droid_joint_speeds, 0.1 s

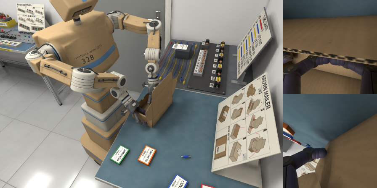R joints 91 0 -122 92 -64 -54 67, 527 -105 869, 79 -4 -61, -26 88 -40, 10, tips 0 -13 129, 0 14 130. L joints 89 10 -105 78 -49 -7 65, 491 27 856, 27 -34 -90, 10 94 -33, 0, tips 0 7 127, 0 -6 130. Torso joints 491. Base. Camera 895 -563 1643, -47 55 -69, 81 59 -8

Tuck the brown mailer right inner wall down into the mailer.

[0.23, 0.15, 0.15, 0.10, 0.14, 0.57, -0.29, 1.00, 0.000, -0.025, 0.019, 0.000, 0.031, 0.020, 0.00, 0.00, 0.00, 0.01, 0.00, 0.00, 0.00, 1.00, 0.000, 0.000, 0.000, 0.000, 0.000, 0.000, 0.000, 0.000, 0.000, 0.00]
